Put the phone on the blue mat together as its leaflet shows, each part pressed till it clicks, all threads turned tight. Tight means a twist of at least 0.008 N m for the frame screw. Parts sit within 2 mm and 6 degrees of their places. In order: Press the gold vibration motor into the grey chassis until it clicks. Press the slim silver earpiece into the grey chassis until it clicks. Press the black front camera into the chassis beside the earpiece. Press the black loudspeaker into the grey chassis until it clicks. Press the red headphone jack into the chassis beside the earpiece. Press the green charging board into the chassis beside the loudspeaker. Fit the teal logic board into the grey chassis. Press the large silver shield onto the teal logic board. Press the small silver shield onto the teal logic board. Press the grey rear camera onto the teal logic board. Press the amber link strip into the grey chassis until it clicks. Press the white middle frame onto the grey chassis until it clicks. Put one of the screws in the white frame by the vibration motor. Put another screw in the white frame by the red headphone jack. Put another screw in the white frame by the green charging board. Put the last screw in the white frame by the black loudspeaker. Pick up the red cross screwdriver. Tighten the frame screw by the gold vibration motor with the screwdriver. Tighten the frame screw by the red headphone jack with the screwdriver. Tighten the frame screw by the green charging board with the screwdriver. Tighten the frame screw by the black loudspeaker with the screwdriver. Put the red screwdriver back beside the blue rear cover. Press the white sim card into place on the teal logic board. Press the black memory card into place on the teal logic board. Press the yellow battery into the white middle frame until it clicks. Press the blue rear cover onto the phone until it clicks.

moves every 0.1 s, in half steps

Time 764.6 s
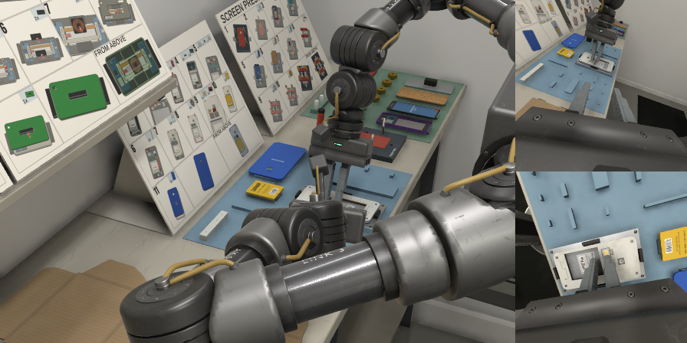C529 R548696585489596476409500541013e596601639 L542667526520544588597500477040e490633413

R481470508504526498500
R463472514507552495515e476472483
R449484521509568492500e459476474
R444494524509578489508e450484469
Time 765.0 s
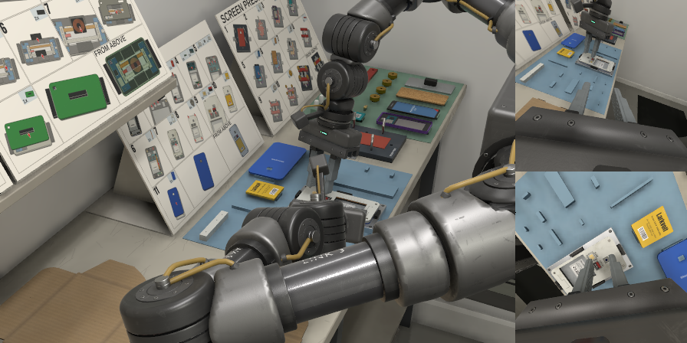C529 R540692588486598486431500572035e591596636 L542667526520544588597500477040e490633414

R441500524509580489500
R442500527507582488508
R443500526506580487500
R443500526503580487508
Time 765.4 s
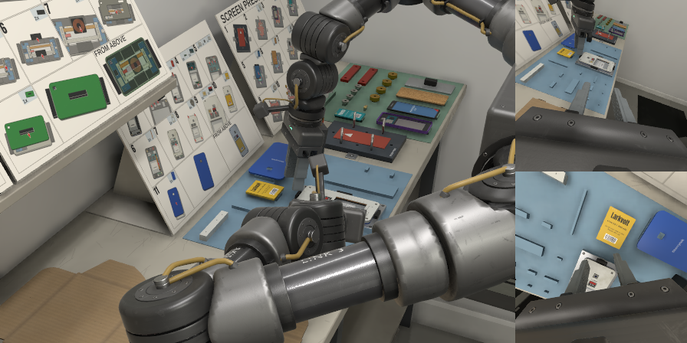C529 R528692593491600497482501598051e580595629 L542667526520544588597500477040e490633414

R443500526503580487500
R446502525500578487505
R454512522500566490500
R465524515499550492500
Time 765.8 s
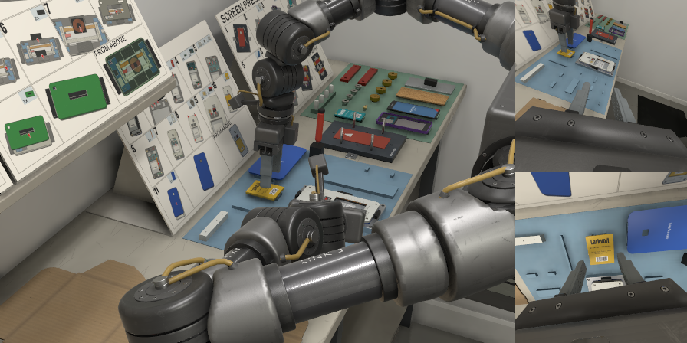C529 R518693598499600500533500595057e571598621 L542667526520544588597500477040e490633414

R481530508498528496500
R493526505500510500500
R500516503
hold
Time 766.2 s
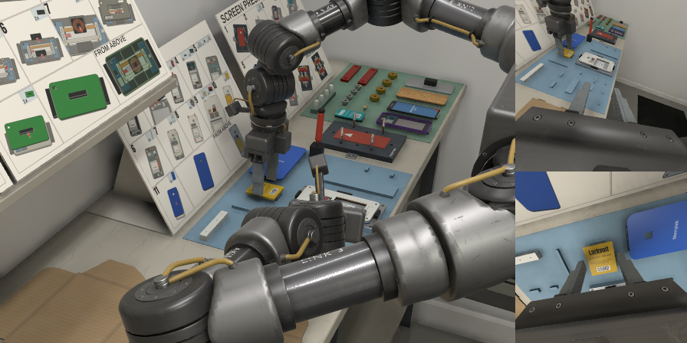C529 R516698599500600500540500591057e568603619 L542667527520544588597500477040e490633414

hold
hold
R501504498
R501508498e498500499
R501508498e497498497
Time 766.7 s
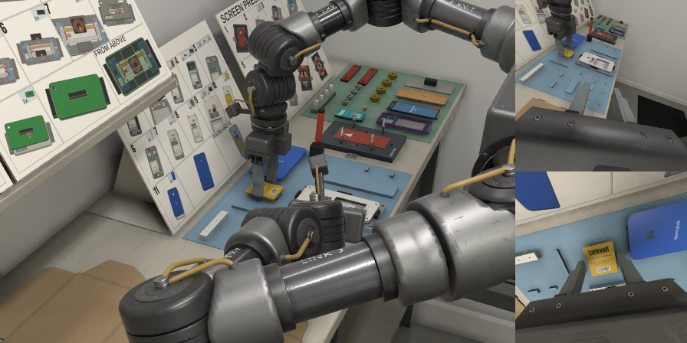C529 R516699599500600500540500592057e568603619 L542667526520544588597500477040e490633414

R500506500
hold
R502504501
hold
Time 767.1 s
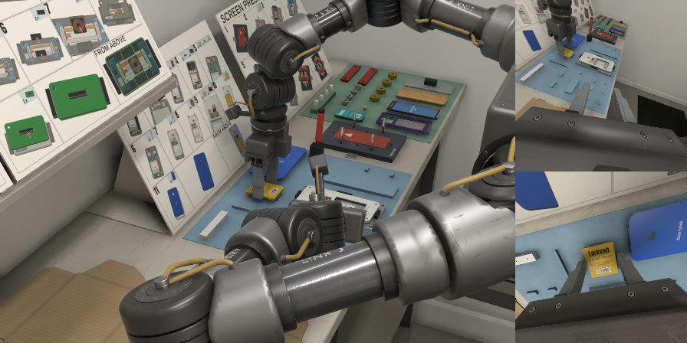C529 R516700599500600500540500592057e568603619 L542667526520544588597500477040e490633413

R501500498500500500460
R501500498500500500460
R500500500500500500460
R500500500500500500490
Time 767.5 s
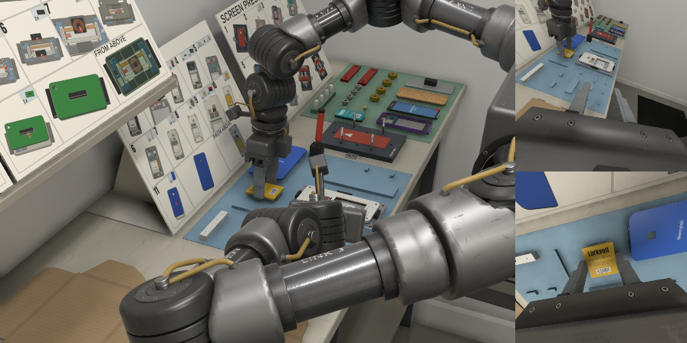C529 R516700599500600500540500592051e568603619 L542667526520544588597500477040e490633414

R500500500500500500490
R500500500500500500490
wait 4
R500482500
R505466497
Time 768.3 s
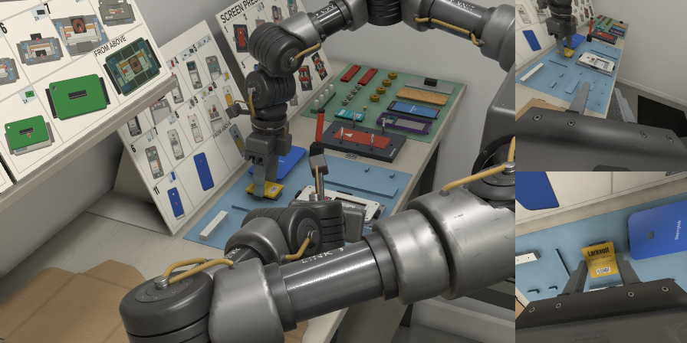C529 R516698599499600500540500592051e568603619 L542667527520544588597500477040e490633414

R533460485
R565464471
R591476458
R606492453498502499500
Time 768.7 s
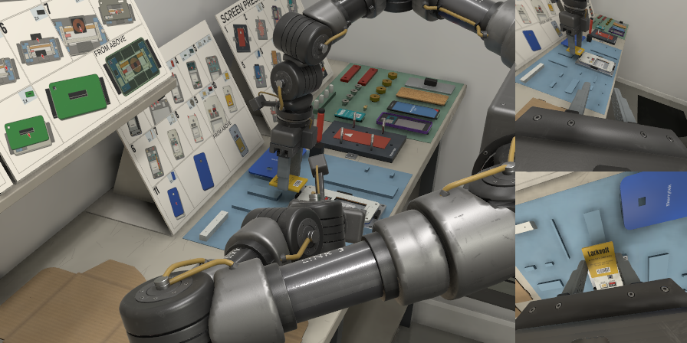C529 R530692592499600500540500592051e574598625 L542667526520544588597500477040e490633413

R612500449e537494528
R610502451500502497500
R598506456
R579512464
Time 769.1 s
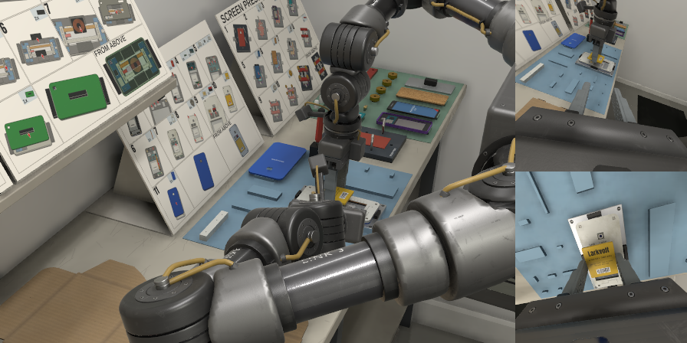C529 R551692583499600500541500591051e581597629 L542667526520544588597500477040e490633414

R549520478
R520524491
R504518498
hold
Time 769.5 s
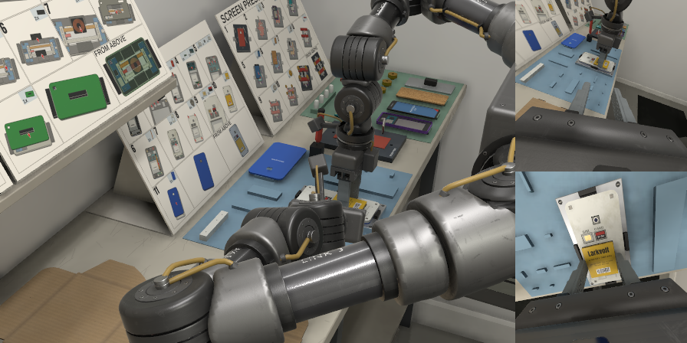C529 R555696581500600500541500591051e580601630 L542667527520544588597500477040e490633414

hold
R500498500
hold
hold
hold
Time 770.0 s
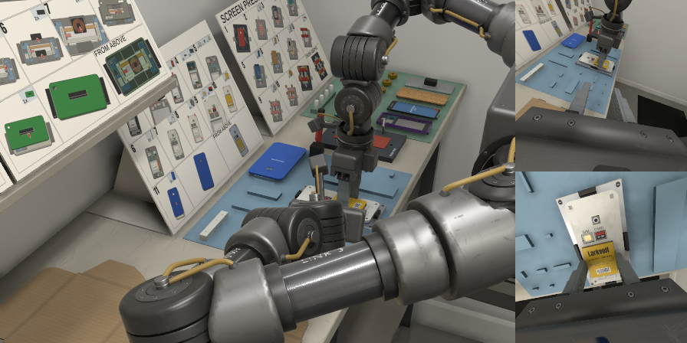C529 R555696581500600500541500591051e580601630 L542667526520544588597500477040e490633414

R500502500
R500504500
R500506500
hold
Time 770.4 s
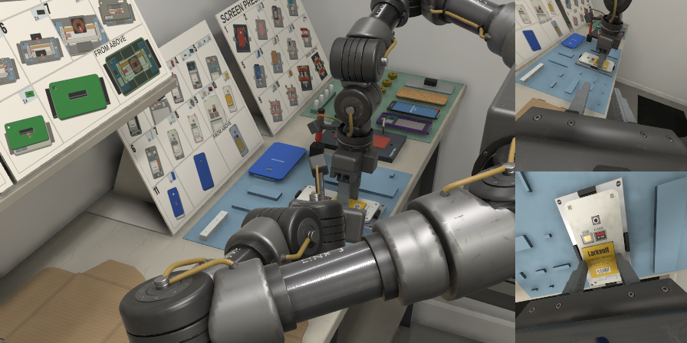C529 R555697581500600500541500591051e580602630 L542667526520544588597500477040e490633414

hold
R500500500500500500510
R500500500500500500506
hold
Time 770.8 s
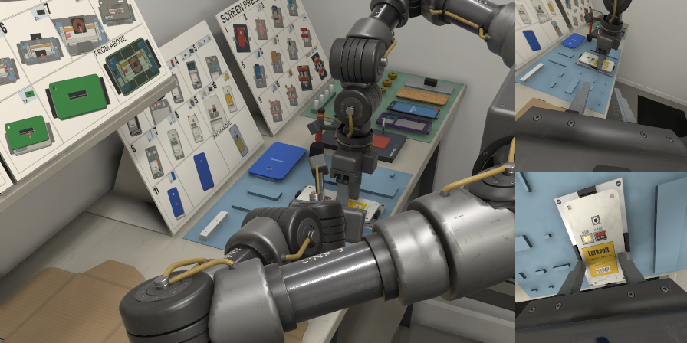C529 R555697581500600500541500591061e580602630 L542667526520544588597500477040e490633414

hold
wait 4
R500498500
R500494500
hold
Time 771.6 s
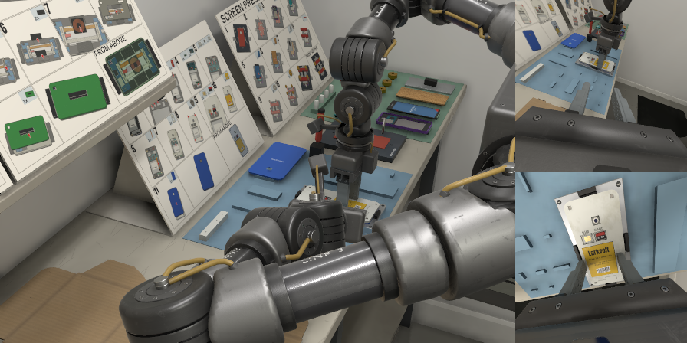C529 R555697581500600500541500591057e580602630 L542667526520544588597500477040e490633414

hold
hold
R502500501500500500463
hold
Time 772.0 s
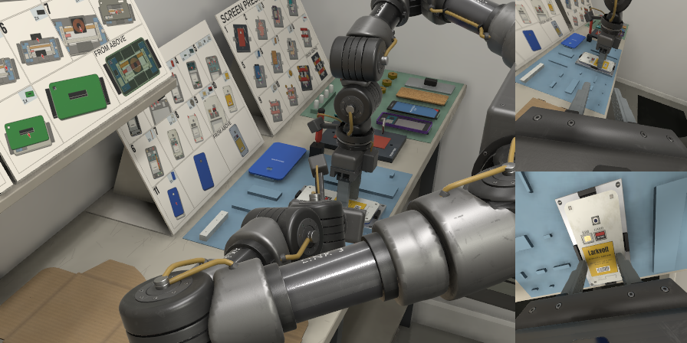C529 R555697582500600500541500591046e581601630 L542667526520544588597500477040e490633414

hold
hold
hold
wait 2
R500504500
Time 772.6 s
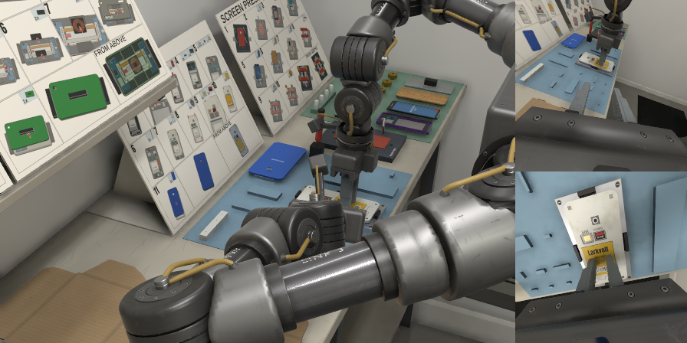C529 R555696582500600500541500591020e581601630 L542667526520544588597500477040e490633414

R500506500
R500510500
R500510500
R500514500
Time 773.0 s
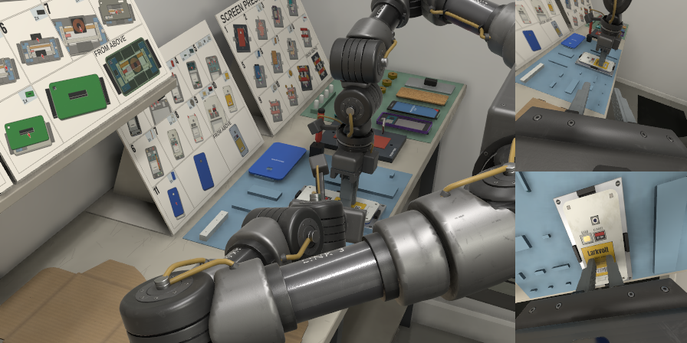C529 R555697582500600500541500591020e580602630 L542667526520544588597501477040e490633414

R500514500
hold
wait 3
R500498500
R498480506500496500508
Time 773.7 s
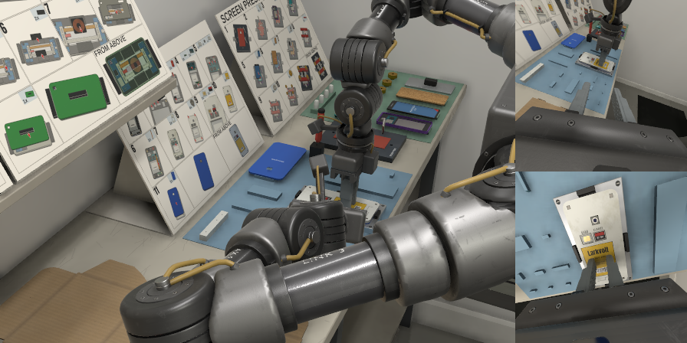C529 R556697582500600500541500591020e581602630 L542667526520544588597500477040e490633414

R484468526500478500500
R470468546499458502519e527468512
R459482562499442502500
R453494573500434500510
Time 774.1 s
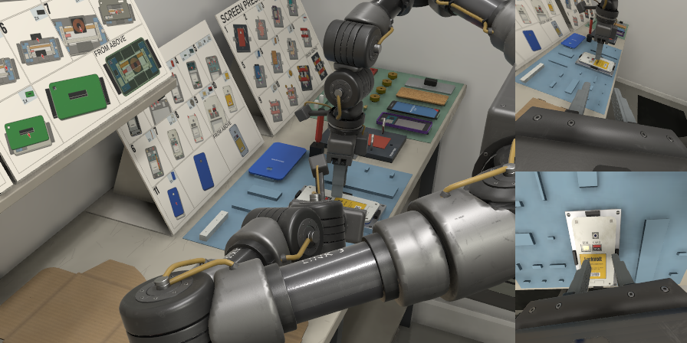C529 R550692590500600500516500599039e585597632 L542667526520544588597501477040e490633414

R452500577500432500500
R449500577500430500510
R452498574502430501500
R452498574502430501510
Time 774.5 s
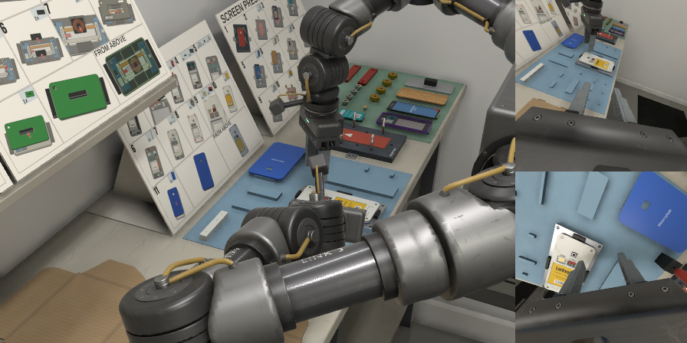C529 R540692605500600499468501595059e587597634 L542667527520544588597500477040e490633414

R451500576502428501500
R451500576502430501510e485486487
R452500574502430501500
R450500573502432501506
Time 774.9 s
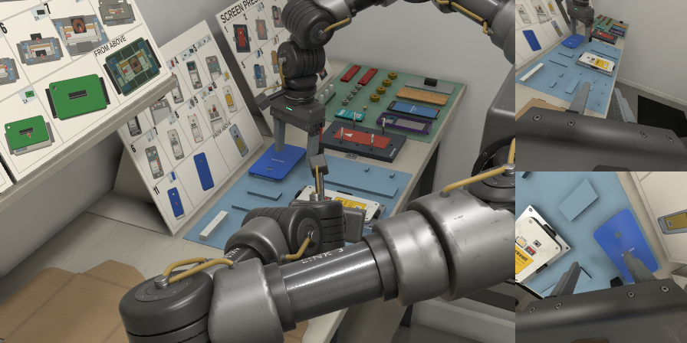C529 R530692621500600500427500568079e584595631 L542667527520544588597500477040e490633414

R459512562500442500500e473520486
R469526547500456500500e476540491
R484534526502474501500
R494530511502490501500
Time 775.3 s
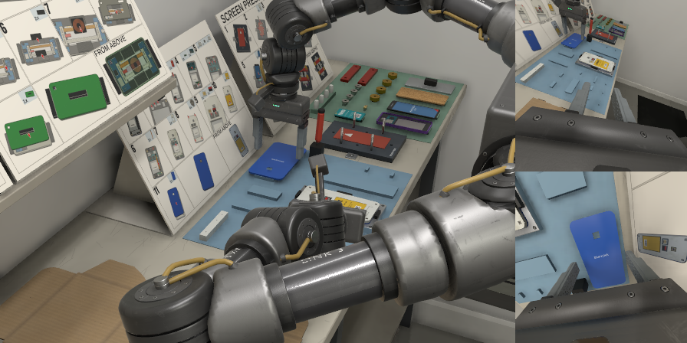C529 R523696631500600499409501541085e579600629 L542667527520544588597500477040e490633414

R502516501
R501504498
hold
hold
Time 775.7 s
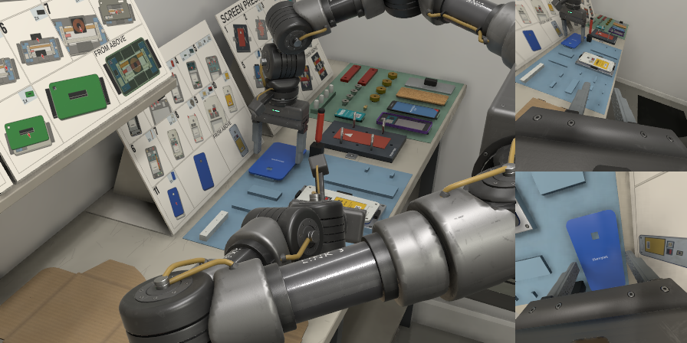C529 R523698631500600500408500540085e579602629 L542667526520544588597500477040e490633414

R501504498
R503506500
R503506500
R502506501
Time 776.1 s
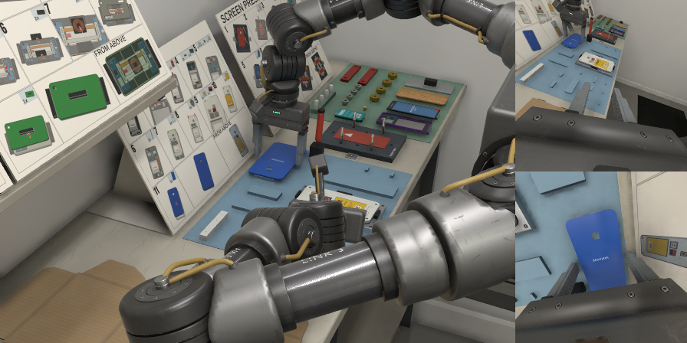C529 R524699631500600500408500540085e579602629 L542667526520544588597500477040e490633414

R500506500
R500504500
R500502500
R500502500
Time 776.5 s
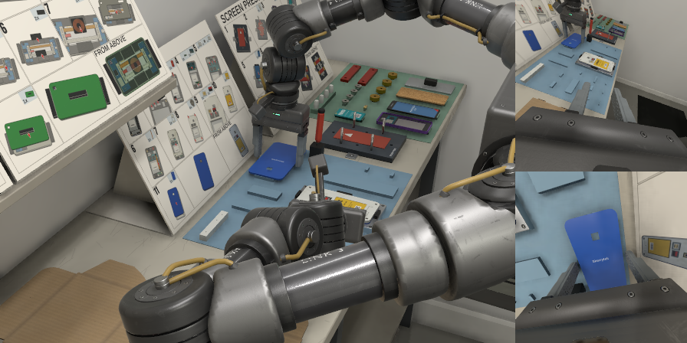C529 R524700631500600500408500540085e579603629 L542667526520544588597500477040e490633414

hold
hold
R500500500500500500460
R500500500500500500460
R500500500500500500460
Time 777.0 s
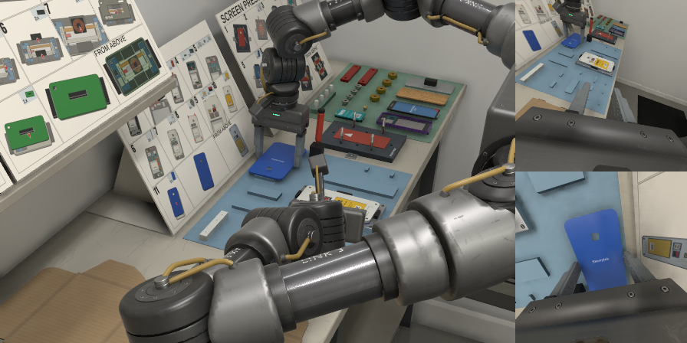C529 R523700631500600500409500540077e579603629 L542667526520544588597500477040e490633414

R500500500500500500490
R500500500500500500490
R500500500500500500490
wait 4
R501480498
R498462493
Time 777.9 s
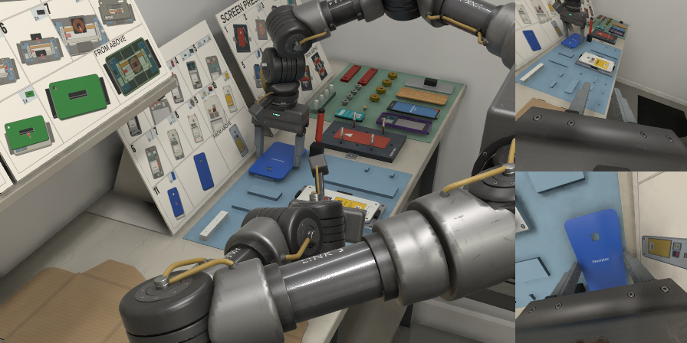C529 R524699631500600500408500540077e579602629 L542667527520544588597500477040e490633414

R484456463
R473464426500504500500
R482478405500520500500
R503492404500542500500
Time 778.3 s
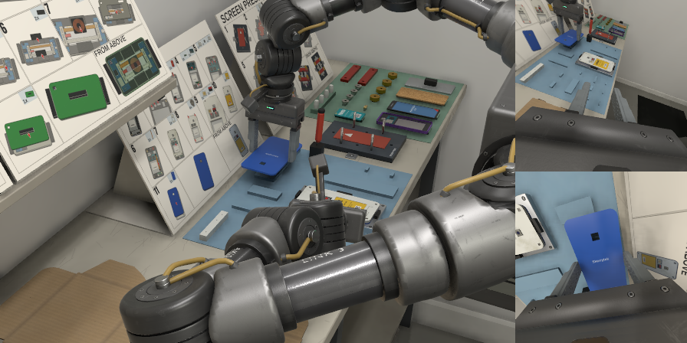C529 R520692619500600500411500546077e576598626 L542667526520544588597500477040e490633414

R532500420498562499500
R554500438498574499500
R562500447498582499500e528504523
R562500447500582500500e523492516
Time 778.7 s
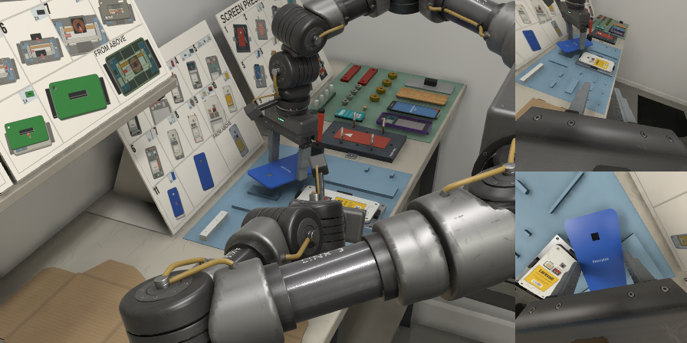C529 R529692605500600500443500582077e580600629 L542667527520544588597500477040e490633414

R561500444498582499500e520494514
R561500444498582499500e515500510
R560500446498582499500e507494504
R560502449500582500500e501486498
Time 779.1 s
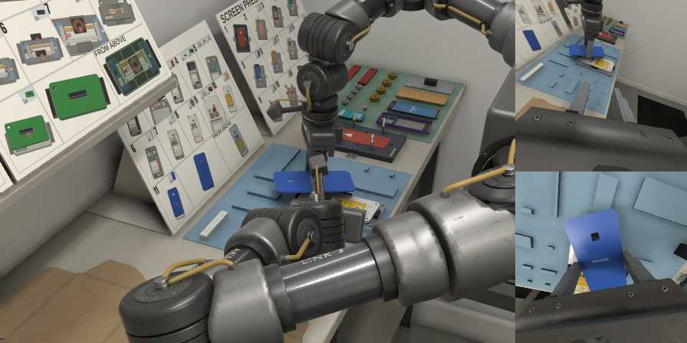C529 R541692593499600500498500600077e583599631 L542667526520544588597500477040e490633414

R555504452498574499500e497492495
R546510460498560499500
R529518474498538499500
R510524490500516500500
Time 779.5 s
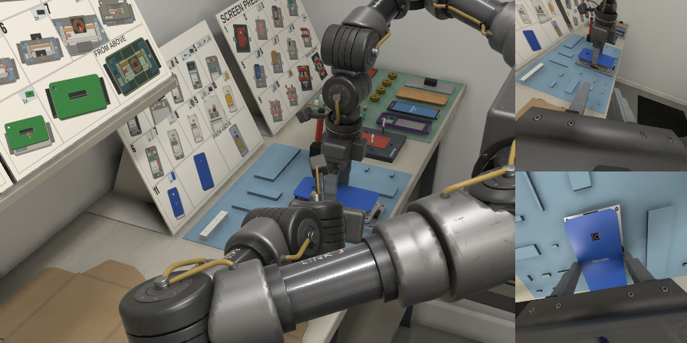C529 R551694585500600500540500592077e582599631 L542667526520544588597500477040e490633414

R503520497
R500508500
hold
hold
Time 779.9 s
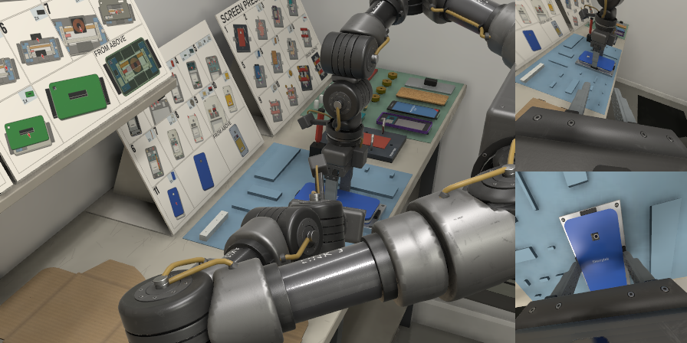C529 R551696585500600500541500591077e581601630 L542667526520544588597500477040e490633414

hold
R502502501
R502504501
hold
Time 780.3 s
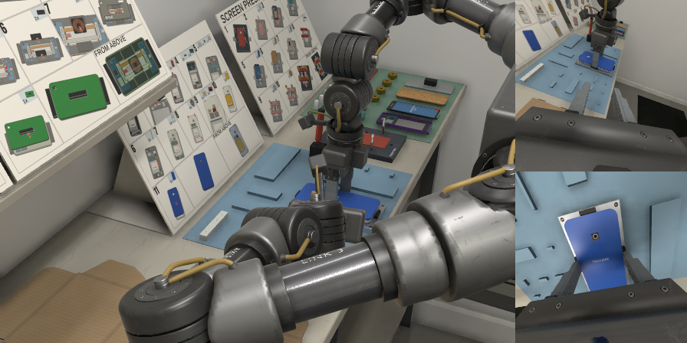C529 R551697585500600500541500591077e582601630 L542667526520544588597500477040e490633414

R500504500
hold
R500502500500500500510
R500500500500500500508
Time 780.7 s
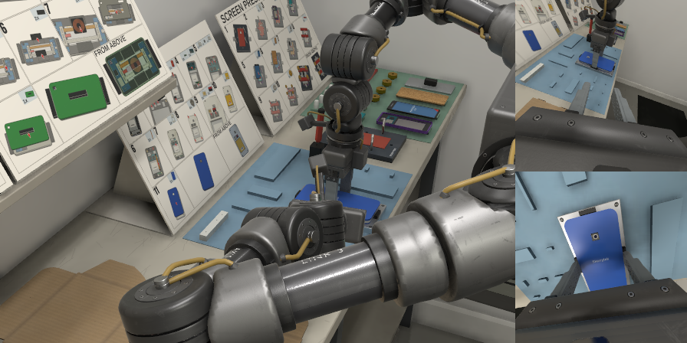C529 R551697585500600500541500591078e581602631 L542667526520544588597500477040e490633414

hold
hold
hold
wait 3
R500496500
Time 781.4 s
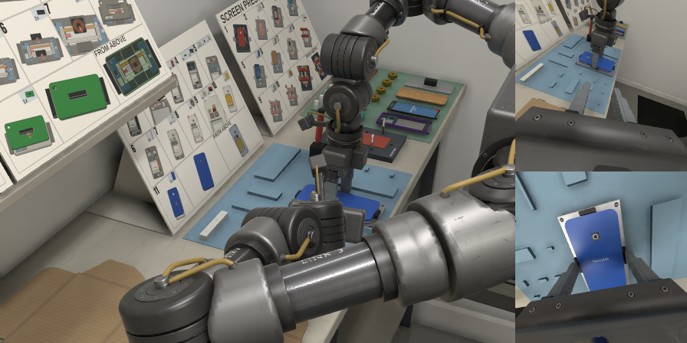C529 R551697585500600500541500591085e581602630 L542667526520544588597500477040e490633414

R500492500
hold
R501498498
hold
R500500500500502500460
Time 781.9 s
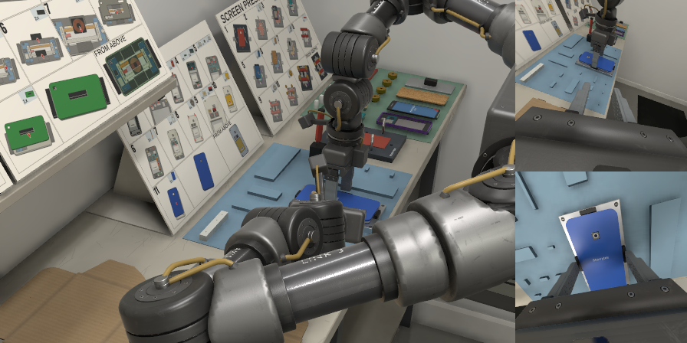C529 R551696585500600500541500591085e582601630 L542667526520544588597500477040e490633414

R500500500500502500460
R500500500500500500460
R500500500500500500474
R500498500500500500500
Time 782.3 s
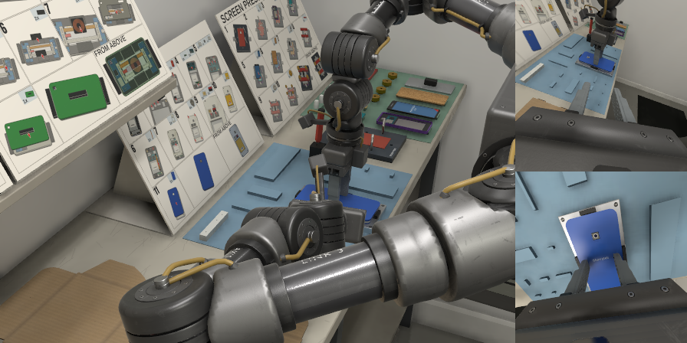C529 R551696585500600500542500591040e582601630 L542667526520544588597500477040e490633414

hold
R500500500
R500504500
R502508501
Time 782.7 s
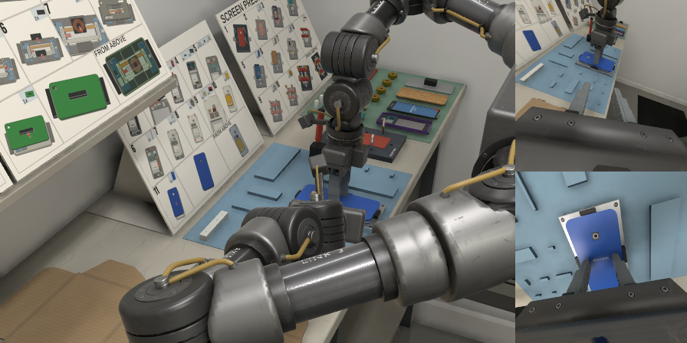C529 R551696585500600500542500591040e582601631 L542667526520544588597500477040e490633414

R502514501
R502518501
R503526503
R503528503
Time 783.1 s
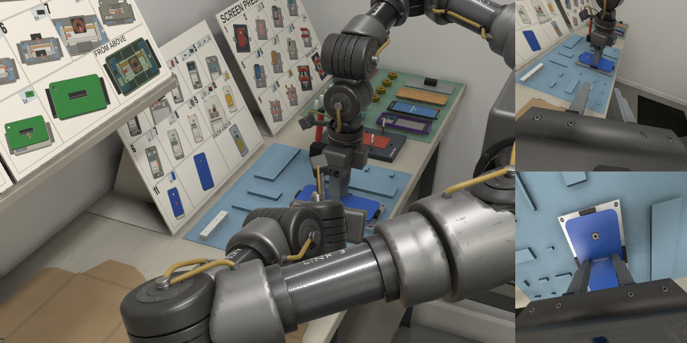C529 R551697585499600500541500591040e582602631 L542667526520544588597501477040e490633414

hold
hold
hold
R502510504
R503490505498500499503
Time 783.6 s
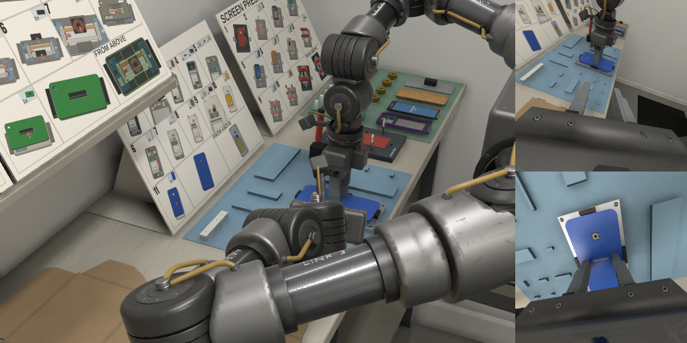C529 R551697585499600500541500591040e581602631 L542667526520544588597501477040e490633414

R509452515500500500503
R516416528500500500508e543434517
R530412555e572426528
R542428581500500500512e599434537
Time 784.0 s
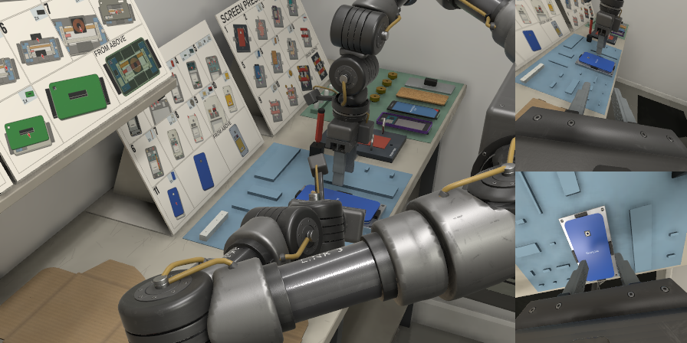C529 R554684591500600500542500591049e590591634 L542667526520544588597501477040e490633414

R546442595e609456538
R547444598500500500507e613466533
R549444597e609472525
R548444593501500498505e601470516
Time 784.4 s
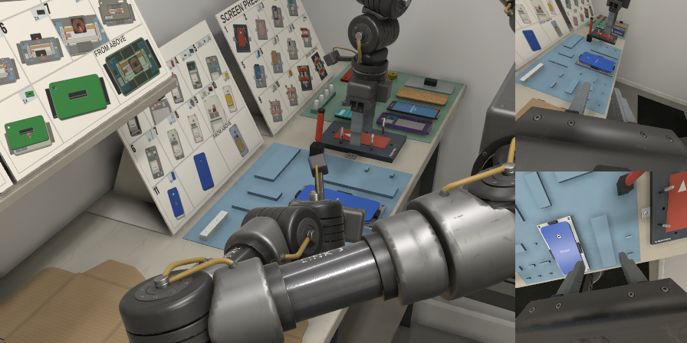C529 R564672611499600500542500591063e614583641 L542667527520544588597500477040e490633414

R541450583e583478509
R534460569e565492506
R522472549e543498504
R515482533500500500500e523500501
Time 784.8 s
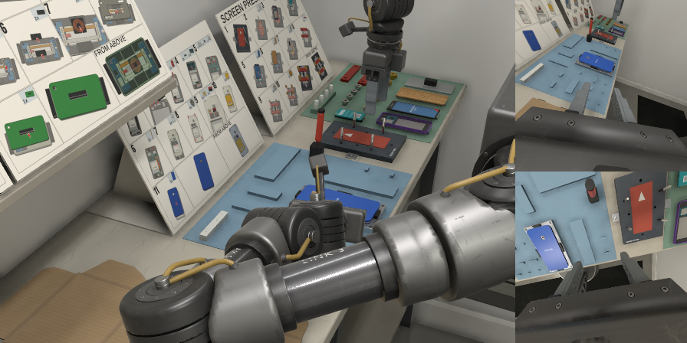C529 R571663626499600500541500591068e628581643 L542667527520544588597500477040e490633414

Re510498500
R502496504500500500503
R500500500
hold
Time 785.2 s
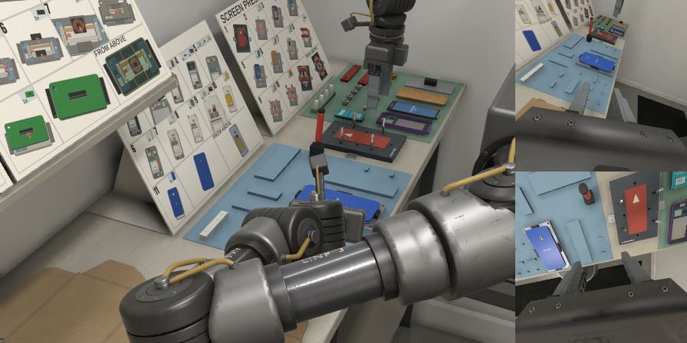C529 R572662628499600500541501591071e630581643 L542667526520544588597500477040e490633414

hold
hold
hold
hold
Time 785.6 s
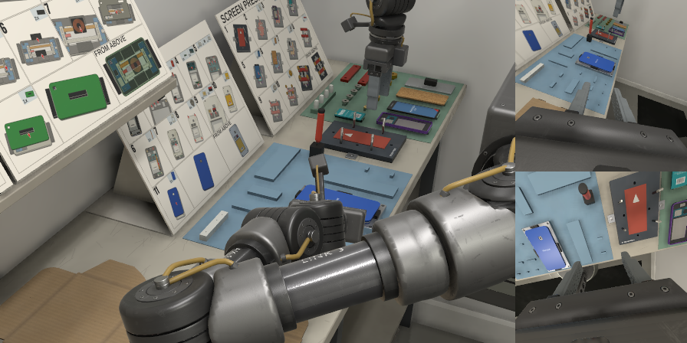C529 R572662628500600500541501591071e630581643 L542667526520544588597500477040e490633414

hold
hold
hold
hold
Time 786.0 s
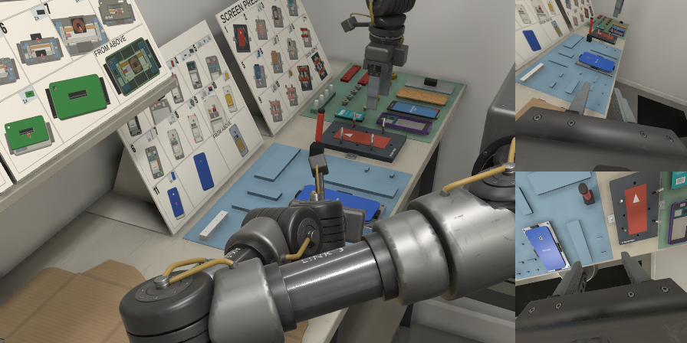C529 R572662628500600500541500591071e630581643 L542667526520544588597500477040e490633414

done
